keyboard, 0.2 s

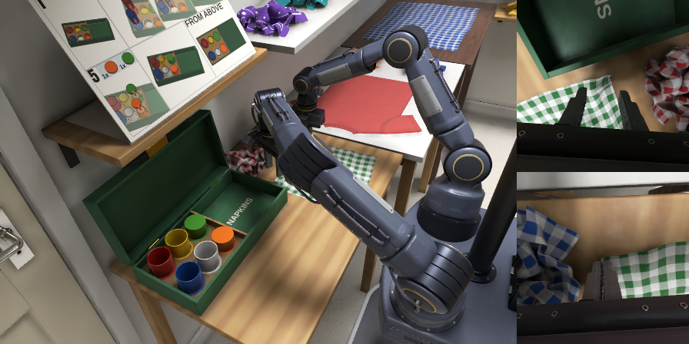R 107 780 1104, 1 100 0, 88 0 -48, 2. L -10 730 899, 0 100 0, -58 0 82, 42. Base. Camera 802, -5 64 77, 100 8 0

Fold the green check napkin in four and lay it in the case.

R> z3 L> r2 s1 q8
